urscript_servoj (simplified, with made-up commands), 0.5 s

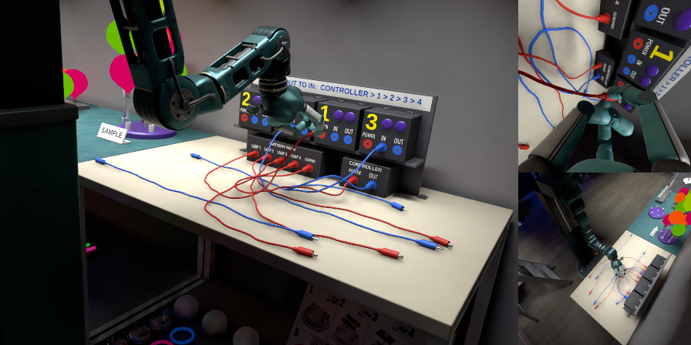R joints 10 10 111 2 -106 18, 549 -106 158, 75 -31 -59, 49 -34 80, 21, tips 0 30 107, 12 7 150, -11 6 149. Torso joints 724. Base. Camera -373 -567 367, 80 52 -29, 56 -82 8
servoj([0.1768, 0.1717, 1.9318, 0.0317, -1.8431, 0.3175])
rq_move(219)
set_thumb([0.000, 0.030, 0.107])
set_index([0.012, 0.007, 0.150])
set_middle([-0.011, 0.006, 0.149])
set_torso([0.724])
set_base([0.000, 0.000, 0.0000])

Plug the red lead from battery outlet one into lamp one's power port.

servoj([0.1514, 0.2904, 1.7802, 0.0014, -1.8695, -0.0277])
rq_move(221)
set_index([-0.010, -0.006, 0.133])
set_middle([0.011, -0.007, 0.133])
